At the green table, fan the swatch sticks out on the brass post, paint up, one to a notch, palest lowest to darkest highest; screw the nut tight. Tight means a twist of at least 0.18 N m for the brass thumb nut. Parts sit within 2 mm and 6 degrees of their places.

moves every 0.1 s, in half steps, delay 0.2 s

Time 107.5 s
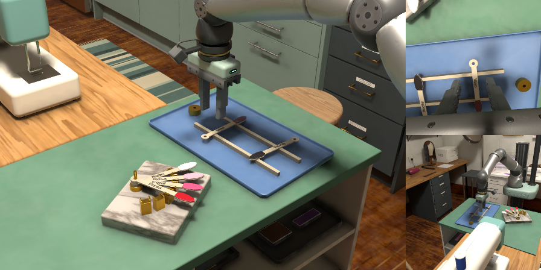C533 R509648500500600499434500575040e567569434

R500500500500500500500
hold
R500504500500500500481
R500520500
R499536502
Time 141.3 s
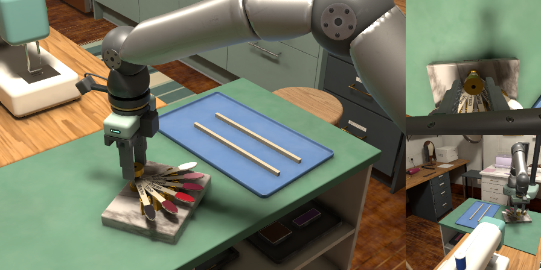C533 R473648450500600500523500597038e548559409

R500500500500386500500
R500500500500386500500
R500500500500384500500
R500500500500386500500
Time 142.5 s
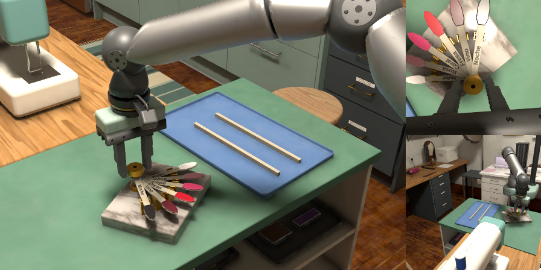C533 R473648450500600500416500446027e556565423

R500500500500518500500
R501500498500564500500
R501500498500600500500
R501500498500612500500
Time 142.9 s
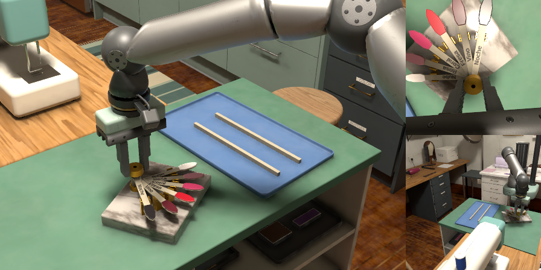C533 R473648450500600500414500449027e556565423

R500500500500614500500
R500500500500612500500
R498500499500612500500
R498500499500614500500
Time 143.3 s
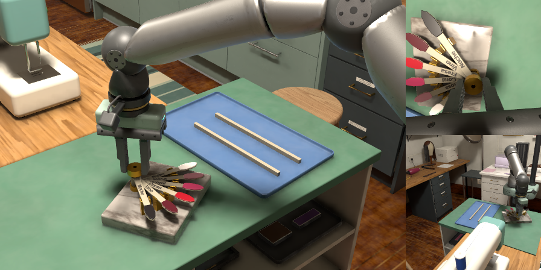C533 R473648450500600500404500528027e553562418

R498500499500614500500
R498500499500614500500
R498500499500612500500
R498500499500612500500
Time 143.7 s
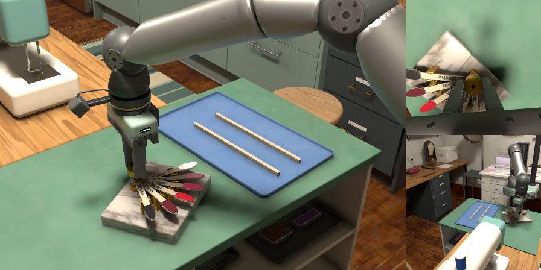C533 R473648450500600500459500591027e550560413

R498500499500614500500
R497500501500614500500
R497500501500614500500
R497500501500612500500
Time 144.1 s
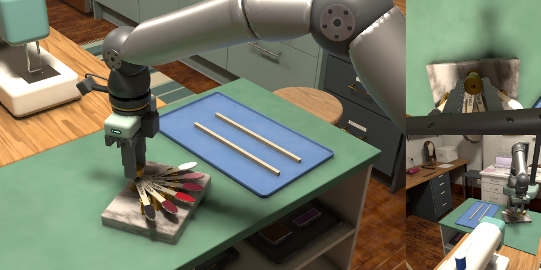C533 R473648450500600500544500590027e547558407

R499500502500612500500
R499500502500614500500
R499500502501614498500e486504481
R499500502501614498500
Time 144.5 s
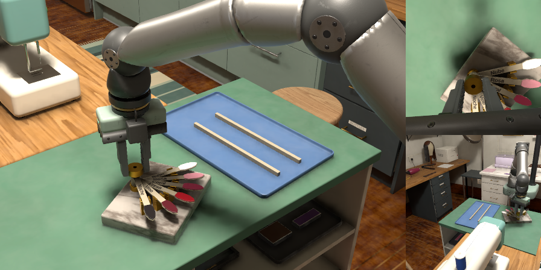C533 R473648450500600500597500524027e543558402

R499500502501614498500
R499500502501612498500
R500500500500612500500
R500500500500614500500
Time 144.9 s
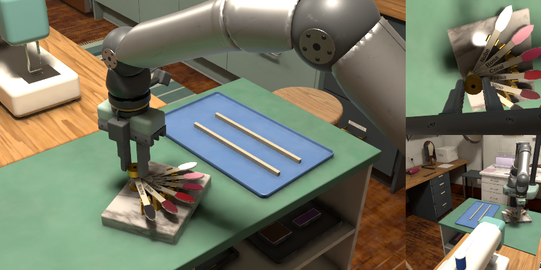C533 R473648450500600500580500440027e540559397

R500500500500606500500
R500500500500586500500
R500500500500560500500
R500500500500530500500
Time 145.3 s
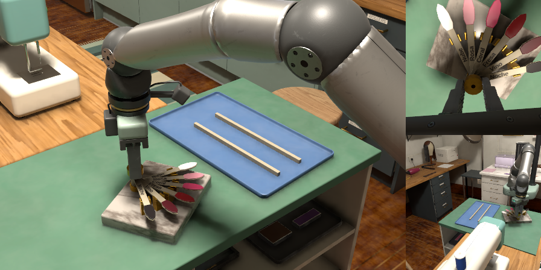C533 R473648450500600500509500400027e536560392

hold
hold
R500500500500500500511
hold
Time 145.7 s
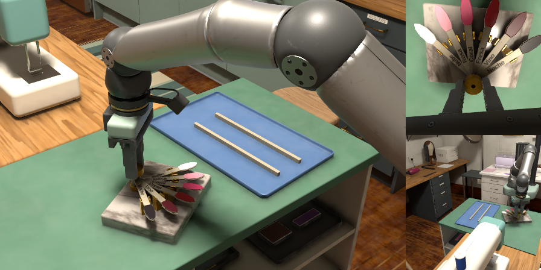C533 R473648450500600500480500402027e535561391

R500500500500496500500
R502500501500460500500
R502500501501414498500
R500500500500390500500
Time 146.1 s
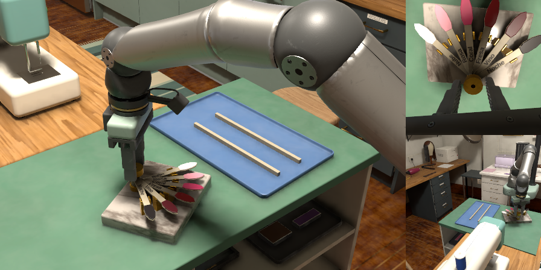C533 R473648450500600500481500402038e535561391

R498500499500384500500
R500500500500384500500
R500500500498386499500
R502500501500386500500
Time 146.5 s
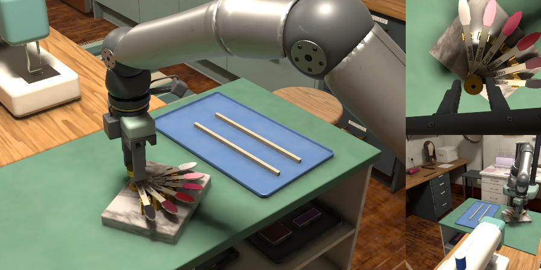C533 R473648450500600500555500416038e538559395

R500500500500384500500
R500500500500384500500
R500500500500386500500
R500498500500386500500
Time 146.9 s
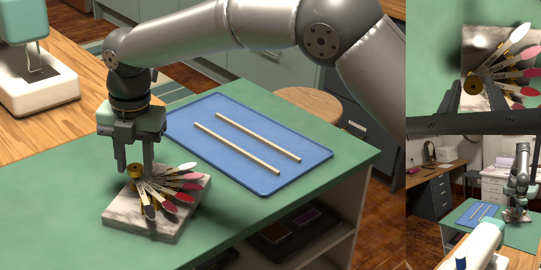C533 R473648450500600500599500490038e542558400

R500500500500386500500
R500502500500386500500
R500500500500384500500
R500500500501384498500
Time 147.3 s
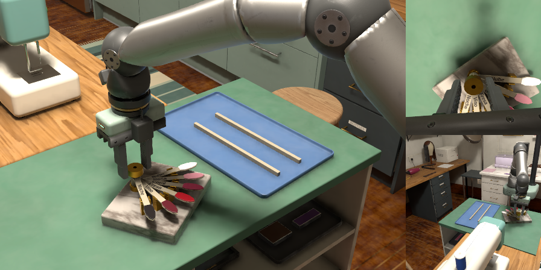C533 R473648450500600500571500570038e546558405

R500500500501386498500
R500500500498386499500
R500500500498386499500
R500502500500386500500
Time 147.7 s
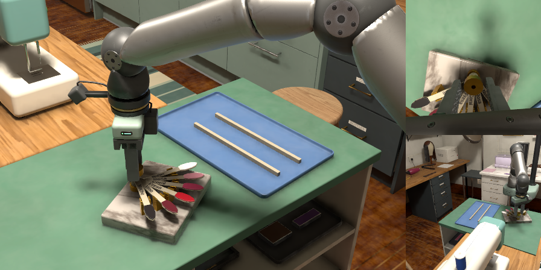C533 R473648450500600501490499599038e549559411

R500500500500384500500
R500500500500384500500
R500500500500386500500
R500500500500386500500
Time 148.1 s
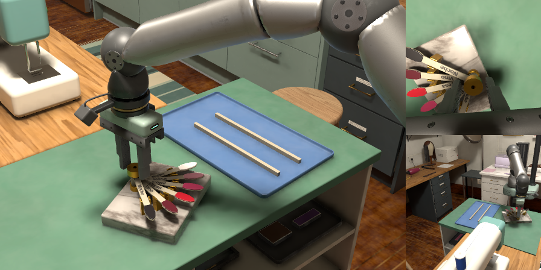C533 R473648450500600500416500555038e552561416

R500500500500388500500
R500502500500410500500
R500502500500438500462
R500500500500468500500
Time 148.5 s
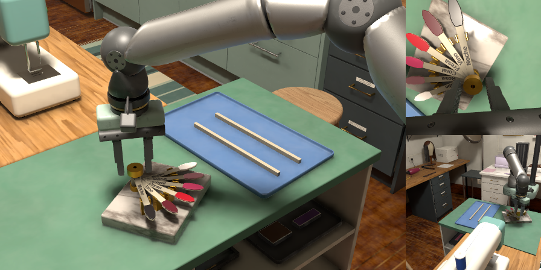C533 R473648450500600500404500471038e555564421

R500498500500490500500
hold
R500500500
hold
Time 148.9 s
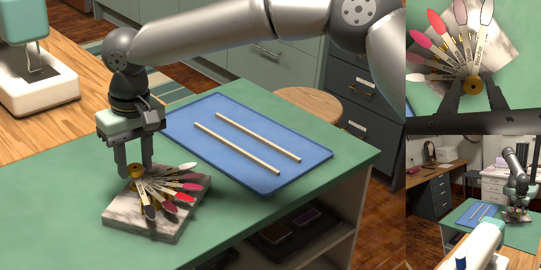C533 R473648450500600501417501444038e556565423

R500500500500504500500
R500500500499540502500
R500502500499586502500
R500502500500608500500
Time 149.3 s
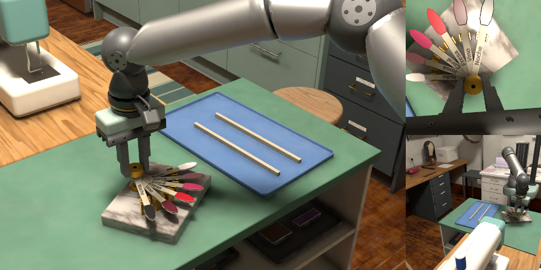C533 R473648450500600501417501445027e556565423

R500502500500612500500
R500502500500612500500
R500502500500614500500
R500502500500614500500e490494483
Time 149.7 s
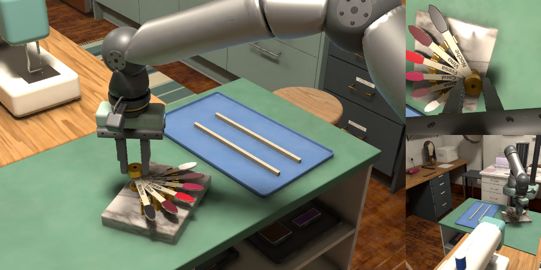C533 R473648450500600500401500517027e553562418

R498502499500612500500
R498502499500612500500
R498502499500614500500
R498502499500614500500
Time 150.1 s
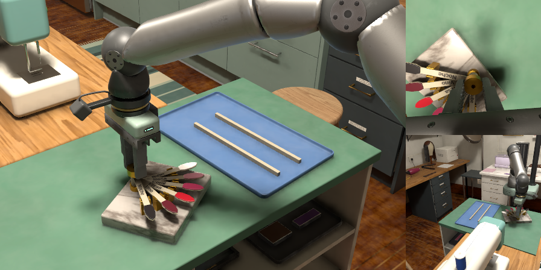C533 R473648450500600500449500586027e551560414

R498502499500614500500
R500502500500614500500
R500502500500612500500
R500502500500612500500
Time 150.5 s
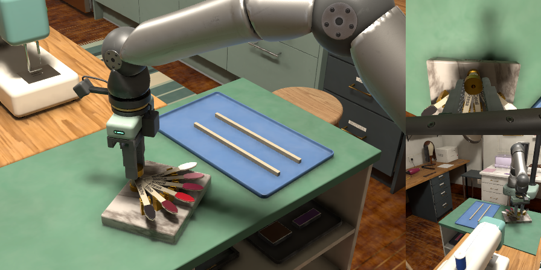C533 R473648450500600500534500594027e547559408

R500502500500614500500
R500502500500614500500
R500502500500614500500
R500502500500614500500
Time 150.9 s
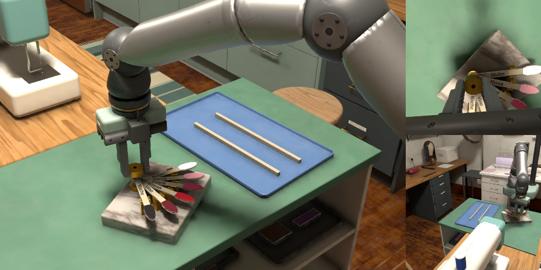C533 R473648450500600500594500534027e544558403

R500502500501612498500
R500502500501612498500
R500502500500614500500
R500502500500614500500
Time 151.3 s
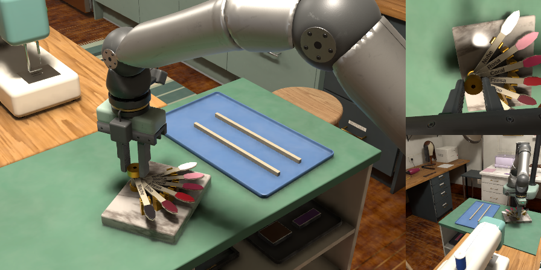C533 R473648450500600500586500450027e540559398

R500502500500612500500
R500502500501596498500
R500502500501574498500
R500502500500544500500
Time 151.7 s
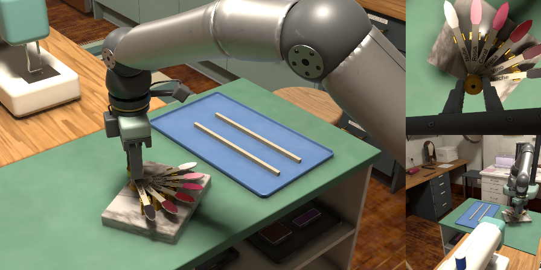C533 R473648450500600500517500401027e537560393

R500502500500516500500
hold
hold
R500502500500500500511
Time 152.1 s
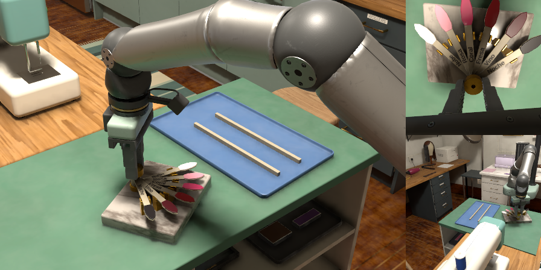C533 R473648450500600500480500402027e535561390

hold
hold
hold
R500498500500480500500
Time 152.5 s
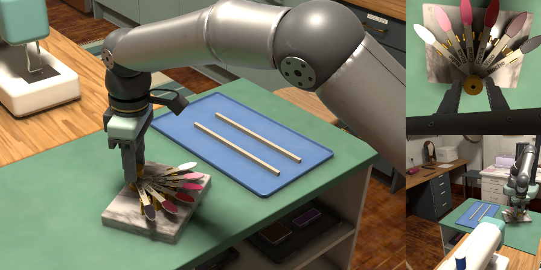C533 R473649450500600500480500402038e535561390

R500498500500436500500
R500500500500400500500
R500500500500386500500
R500500500500384500500
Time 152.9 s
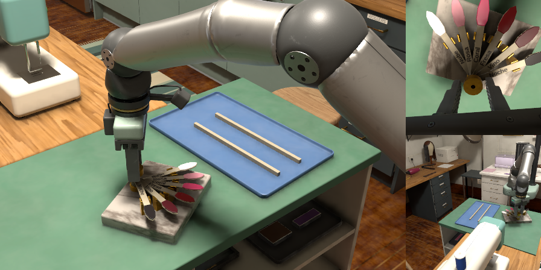C533 R473649450500600500513500401038e536561392

R500500500500386500500
R500500500500386500500
R500500500500386500500
R500500500500384500500
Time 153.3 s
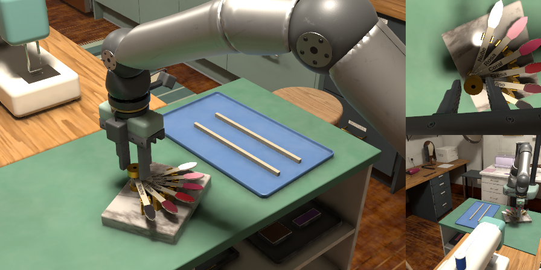C533 R473649450500600500585500448038e539559397

R500500500500384500500
R500498500500386500500
R500500500500386500500
R500500500500386500500
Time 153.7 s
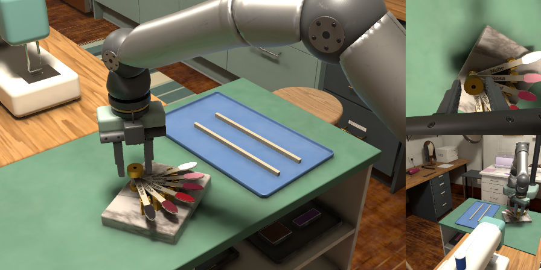C533 R473649450500600500594500533038e543558402

R502500501501386498500
R500500500501384498500
R500500500498384499500
R499500502498386499500
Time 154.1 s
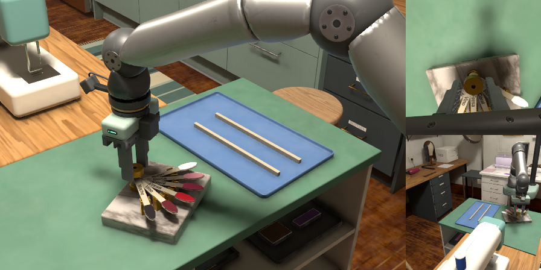C533 R473648450500600501534499594038e547558407

R500502500500386500500
R501502498500384500500
R500500500500386500500
R499500502500386500500
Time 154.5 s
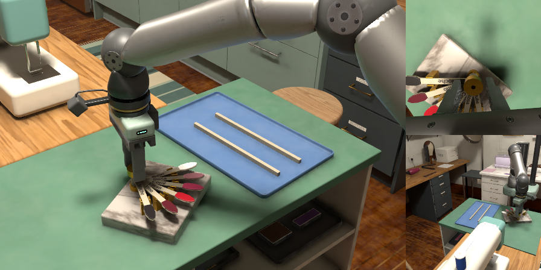C533 R473649450500600500448500585038e550560413

R500500500500386500500
R500500500500384500500
R500500500500384500500
R500500500500396500500
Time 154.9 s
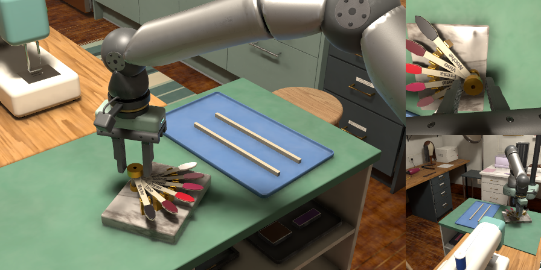C533 R473649450500600500401500514038e553562418

R500500500500424500500
R500500500500456500462
R500500500500480500500
hold
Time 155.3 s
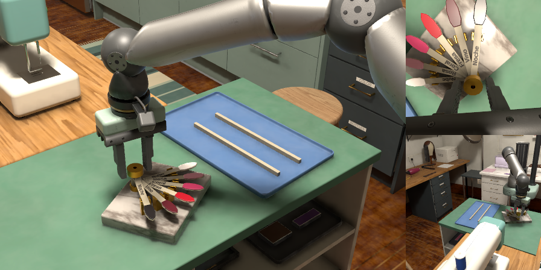C533 R473648450500600501414500448037e555564423

hold
R500500500500520500500
R500502500500564500500
R500502500500600500500
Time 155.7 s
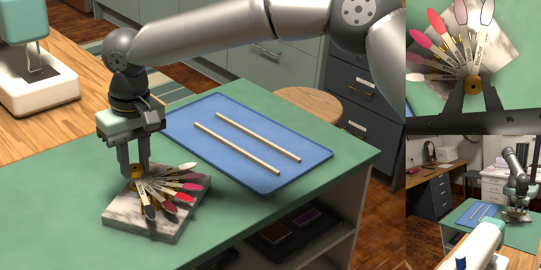C533 R473648450500600501416500446027e556565423

R500502500499614502500e491490484
R500502500500616500500
R500502500500614500500
R498502499500614500500
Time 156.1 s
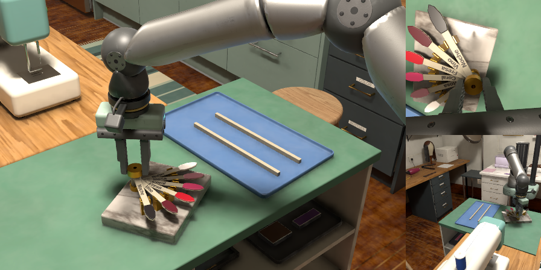C533 R473648450500600500402500518027e554563420

R498502499500616500500
R498502499500614500500
R500502500500614500500
R498502499500616500500
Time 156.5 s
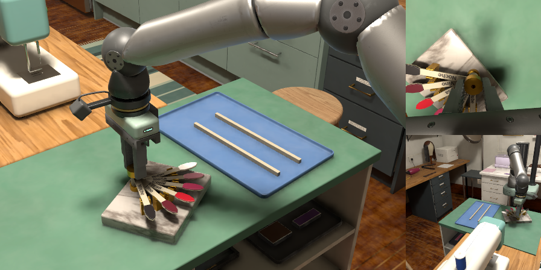C533 R473648450500600500451500587027e551561414

R498502499500616500500
R498502499500614500500
R500502500500614500500
R500502500500614500500
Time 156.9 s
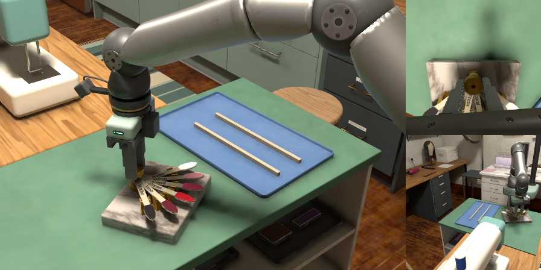C533 R473649450500600500537500593027e548559409

R500502500501614498500
R500502500501616498500
R500502500501616498500
R500502500500614500500
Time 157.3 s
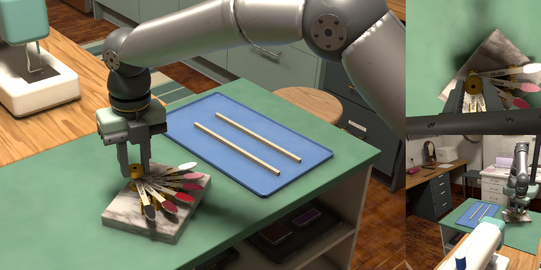C533 R473649450500600500595500530027e544558403

R500502500500614500500
R500502500500614500500
R500502500500614500500
R500502500500606500500
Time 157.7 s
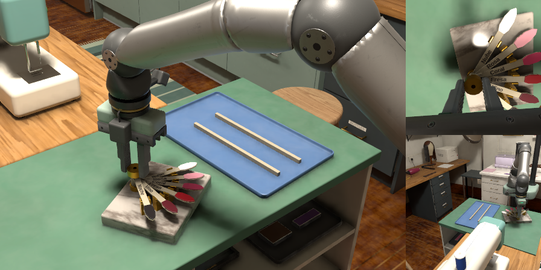C533 R473649450500600500584500445027e540559398

R500502500500588500500
R500502500500562500500
R500502500500530500500
hold
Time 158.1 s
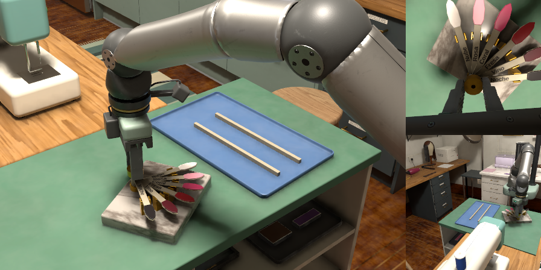C533 R473649450500600500525500403027e537560393

hold
R500502500500498500511
hold
R500500500500496500500
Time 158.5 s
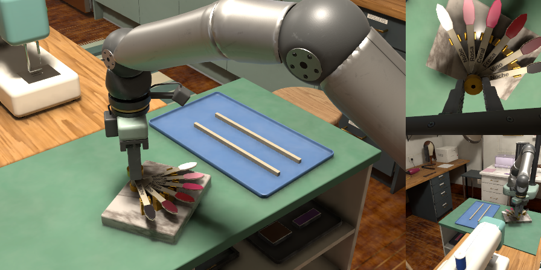C533 R473649450500600500518500402028e536560392

R500498500500462500500
R500500500500420500500
R500500500500398500500
R500500500501394498500
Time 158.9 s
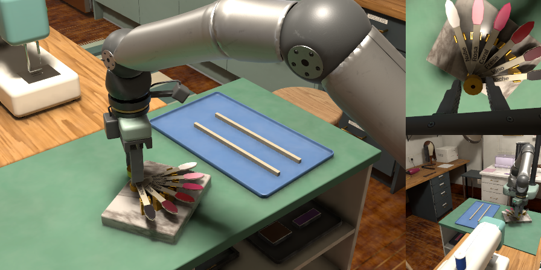C533 R473649450500600500538500408038e537560393

R499500502500394500500
R500500500498392499500
R502500501500392500500
R500500500500394500500
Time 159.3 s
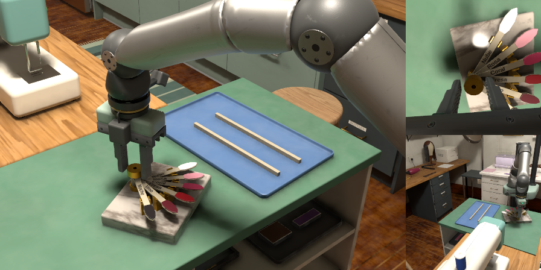C533 R473649450500600500594500465038e540559398

R500498500500394500500
R500500500500394500500
R500500500500394500500
R500500500500392500500
